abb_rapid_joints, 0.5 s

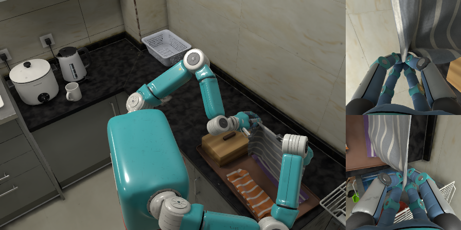R joints 74 44 -25 95 64 -101 76, 583 -190 288, 49 24 -84, 81 -48 33, 0, tips 0 -3 123, 7 0 125, 0 8 128, -5 0 127. L joints 125 32 -101 115 -129 95 -14, 519 59 289, 92 20 -34, -12 -69 -72, 2, tips 0 9 126, 8 0 124, 0 -7 125, -6 0 128. Torso joints 331. Base. Camera -28 -786 1259, 15 71 -69, 96 -27 -7
T_ROB_R: MoveAbsJ [73.7,43.5,-25.2,95.3,64.5,-100.8,76.4], vmax, fine, tool0;
T_ROB_R: g_MoveTo 0.0;
T_ROB_R: Set_thumb [0.0,-3.3,123.0];
T_ROB_R: Set_index [7.0,0.0,124.9];
T_ROB_R: Set_middle [0.0,8.0,128.2];
T_ROB_R: Set_ring [-4.6,0.0,127.3];
T_ROB_L: MoveAbsJ [125.2,32.1,-100.5,115.4,-128.5,94.7,-14.5], vmax, fine, tool0;
T_ROB_L: g_MoveTo 2.4;
T_ROB_L: Set_thumb [0.0,8.6,125.6];
T_ROB_L: Set_index [7.9,0.0,124.4];
T_ROB_L: Set_middle [0.0,-7.2,125.2];
T_ROB_L: Set_ring [-6.1,0.0,127.6];
Set_torso [330.9];
Set_base [0.0,0.0,0.0];

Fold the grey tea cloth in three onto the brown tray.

T_ROB_R: Set_thumb [0.0,30.3,90.3];
T_ROB_R: Set_index [-37.4,0.0,71.3];
T_ROB_R: Set_middle [0.0,-45.2,65.4];
T_ROB_R: Set_ring [48.8,0.0,65.1];
T_ROB_L: g_MoveTo 0.0;
T_ROB_L: Set_thumb [0.0,2.2,122.5];
T_ROB_L: Set_index [2.1,0.0,121.8];
T_ROB_L: Set_middle [0.0,-1.2,122.1];
T_ROB_L: Set_ring [1.0,0.0,124.6];
